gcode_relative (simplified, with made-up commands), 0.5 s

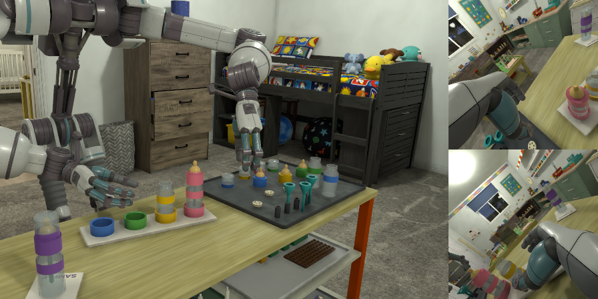R 556 -131 99, 64 73 -25, 75 -66 0, 73, tips 21 11 154, 30 104 155, 6 105 154. L 732 138 174, -1 0 -100, -85 52 1, 62, tips 21 -16 154, 30 -100 155, 5 -99 154. Base. Camera 1442 -705 509, -66 70 -27, 72 69 4

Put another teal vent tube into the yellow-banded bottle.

T1 G91 G1 X0.0 Y0.0 Z0.0 A0.0 B0.0 C0.0 S73.1
T2 G91 G1 X66.4 Y87.8 Z-28.7 A-0.1 B-0.3 C1.0 S62.4
